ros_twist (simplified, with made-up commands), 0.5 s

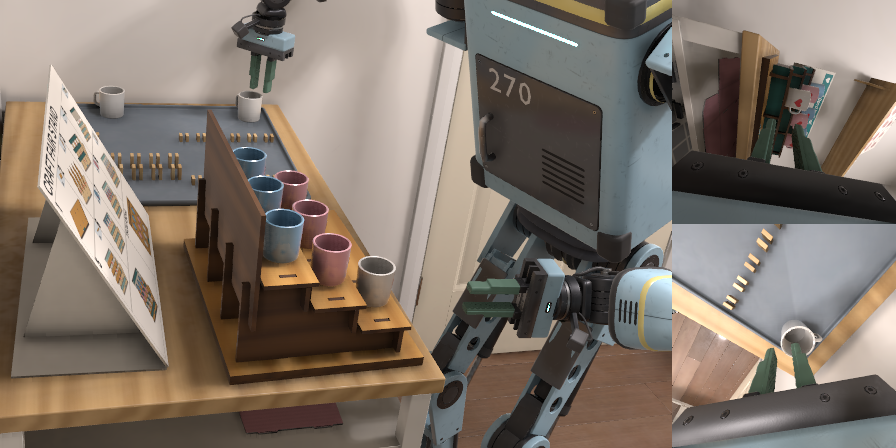R 174 -668 91, 2 -4 -100, 48 -88 4, 22. L 308 138 59, 90 -43 1, -1 0 100, 24. Base. Camera 1183 855 724, -57 -68 -46, -80 59 12

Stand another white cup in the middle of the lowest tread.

right_twist: {linear: {x: -0.002, y: 0.001, z: -0.046}, angular: {x: 0.00, y: 0.00, z: 0.00}}
right_gripper: {position: 0.022}
left_twist: {linear: {x: 0.000, y: 0.000, z: 0.000}, angular: {x: 0.00, y: 0.00, z: 0.00}}
left_gripper: {position: 0.024}
cmd_vel: {linear: {x: 0.000, y: 0.000}, angular: {z: 0.000}}
